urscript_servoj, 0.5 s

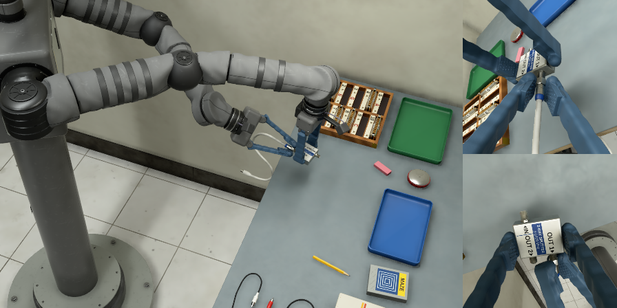R joints 90 -17 103 34 49 102 -3, 718 -220 925, -3 3 -100, -72 -70 0, 54. L joints 66 -2 -89 75 23 -68 -140, 681 -198 917, 84 -32 -44, -54 -38 -75, 10. Camera 243 -1366 2241, 15 66 -74, 98 -21 2
servoj([1.5734, -0.2967, 1.7969, 0.5983, 0.8481, 1.7877, -0.0486]) # right
rq_move(145) # right
servoj([1.1454, -0.0285, -1.5534, 1.3119, 0.3945, -1.1892, -2.4362]) # left
rq_move(233) # left

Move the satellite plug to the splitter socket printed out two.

servoj([1.5738, -0.2977, 1.7957, 0.5974, 0.8446, 1.7906, -0.0496]) # right
rq_move(165) # right
servoj([1.1141, 0.0657, -1.3043, 1.2477, 0.9833, -0.8640, -2.4369]) # left
rq_move(240) # left
